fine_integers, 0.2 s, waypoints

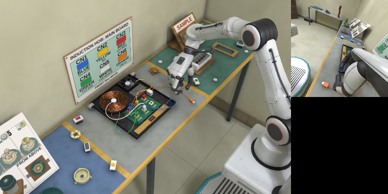R 559 -62 76, -25 7 -97, 16 99 3, 12, tips 25 43 155, 25 91 157, 9 61 105, -14 57 94, -30 56 85. Base. Camera 10 858 1153, 45 -52 -73, -75 -66 0
55901,-6160,7578,-2204,-28729,-722,1164,2468,4300,15501,2480,9061,15665,911,6128,10483,-1370,5682,9389,-3008,5571,8458,0,0,0

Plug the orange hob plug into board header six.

54926,-8844,4893,-2447,-26794,-620,1184,2496,4283,15508,2433,9019,15652,908,6144,10451,-1379,5685,9407,-3040,5592,8372,-1,5,2
